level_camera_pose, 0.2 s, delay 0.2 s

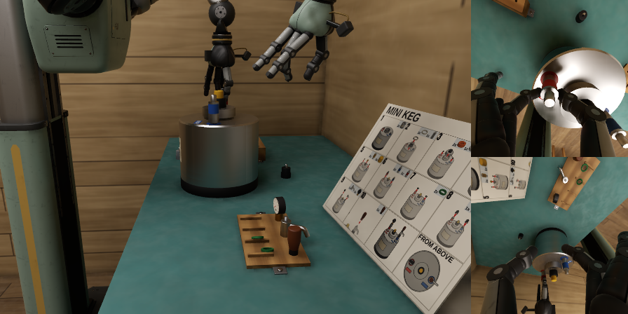R 135 46 809, -19 95 25, -81 0 -59, 39, tips 0 -29 145, 23 102 129, 0 27 147, -23 100 131. L -39 132 1144, 0 100 0, 40 0 -92, 20, tips 0 20 144, 23 -86 141, 0 -18 146, -23 -85 142. Base. Camera 388, 0 28 96, 100 0 0
R534512452481595525419500441039t500500500i500500500m500500500r500500500 L490533536500600500540500408020t500500500i500500500m500500500r500500500 B500500500

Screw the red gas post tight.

R534512452481595525419500441038r500503497 L491533536501600500467500405005t500476489i500506503m500535481r500506503
